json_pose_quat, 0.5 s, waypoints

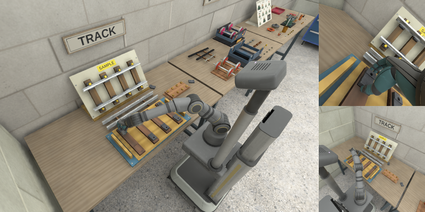R 457 451 47, 2 13 -99, 100 0 2, 43, tips 13 11 105, 18 66 105, 3 67 105. Base. Camera -126 750 969, 46 -49 -74, -69 -72 4
{"arm": {"position": [0.457, 0.451, 0.047], "rotation": [0.040, -0.706, -0.705, -0.054], "gripper": 0.043, "thumb": [0.013, 0.011, 0.105], "index": [0.018, 0.066, 0.105], "middle": [0.003, 0.067, 0.105]}, "base": [0.000, 0.000, 0.000]}

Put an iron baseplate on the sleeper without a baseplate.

{"arm": {"position": [0.458, 0.451, 0.043], "gripper": 0.029, "thumb": [0.013, 0.012, 0.105], "index": [0.018, 0.065, 0.105], "middle": [0.003, 0.066, 0.105]}}
